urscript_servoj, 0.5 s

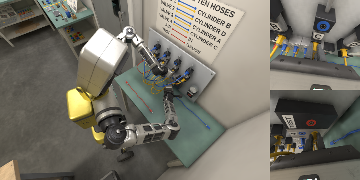R joints 67 12 -110 66 -69 -21 43, 579 100 99, 62 75 -22, 9 -35 -93, 14. L joints 108 23 -124 103 45 -70 -68, 576 129 224, 76 19 -62, 25 -97 0, 15. Torso joints 464. Base. Camera 110 -379 986, 16 51 -84, 93 -37 -5
servoj([1.1713, 0.2067, -1.9178, 1.1604, -1.2072, -0.3593, 0.7584]) # right
rq_move(222) # right
servoj([1.8763, 0.4018, -2.1690, 1.7957, 0.7793, -1.2138, -1.1865]) # left
rq_move(221) # left
set_torso([0.464])
set_base([0.000, 0.000, 0.0000])

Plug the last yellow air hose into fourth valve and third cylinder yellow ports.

servoj([1.1715, 0.2070, -1.9179, 1.1618, -1.2046, -0.3597, 0.7554]) # right
rq_move(196) # right
servoj([1.8747, 0.3971, -2.1720, 1.7927, 0.7707, -1.2171, -1.1817]) # left
rq_move(187) # left
set_base([0.000, 0.000, 0.0001])
